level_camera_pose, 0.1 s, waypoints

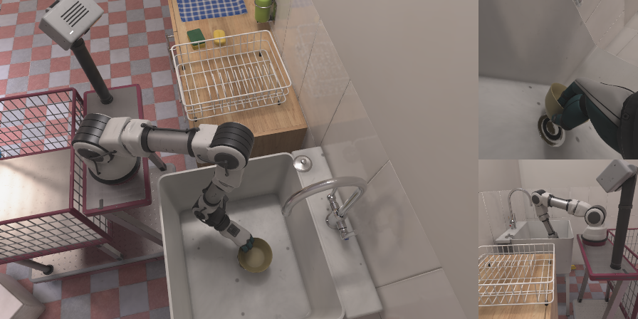R 43 1253 304, 27 94 -19, 77 -33 -55, 0, tips 16 40 123, 21 57 125, 5 50 124, -13 51 121. Camera 1327, 1 88 47, 100 -1 0
R511813326527594481577467445000t500500500i500500500m500500500r500500500

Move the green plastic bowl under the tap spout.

R517815328531593482581464454000t500518493i499489496m500495498r501497498
